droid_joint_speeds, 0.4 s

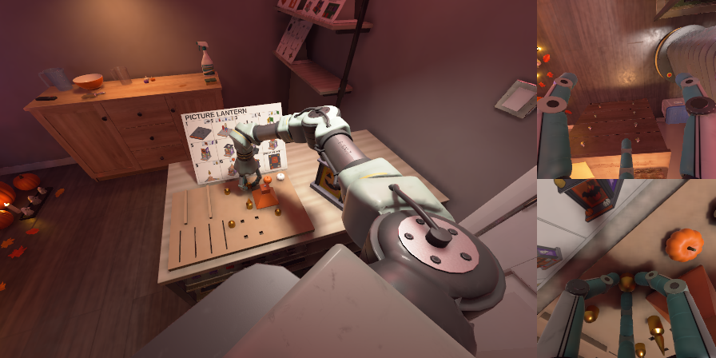R joints 81 42 -106 69 -110 79 8, 571 -348 36, 0 0 -100, -100 7 0, 27, tips 0 -20 147, 19 11 146, -19 11 146. L joints 49 96 -37 116 -124 123 -110, 308 503 277, 0 0 -100, 0 -100 0, 142, tips 0 82 147, 71 -41 147, -71 -41 147. Torso joints 410. Base. Head -40 46. Camera 87 -51 646, 53 -45 -72, -65 -76 0

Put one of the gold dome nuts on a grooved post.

[0.00, 0.00, 0.00, 0.00, 0.00, 0.00, 0.00, 0.85, 0.000, 0.002, -0.003, 0.000, -0.002, -0.002, 0.008, -0.005, 0.000, 0.00, 0.00, 0.00, 0.00, 0.00, 0.00, 0.00, 0.00, 0.000, 0.000, 0.000, 0.000, 0.000, 0.000, 0.000, 0.000, 0.000, 0.000, 0.000, 0.000, 0.000, 0.00, 0.00]
